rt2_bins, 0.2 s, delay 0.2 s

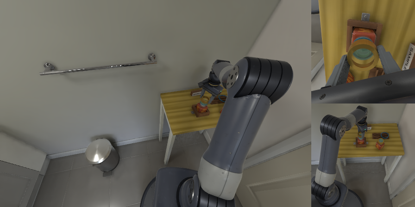R 573 -72 135, 0 0 -100, 71 70 0, 54. Base. Camera 18 165 675, 65 10 -75, 16 -99 0

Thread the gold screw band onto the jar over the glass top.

0 128 128 125 128 128 128 149 128 128 128
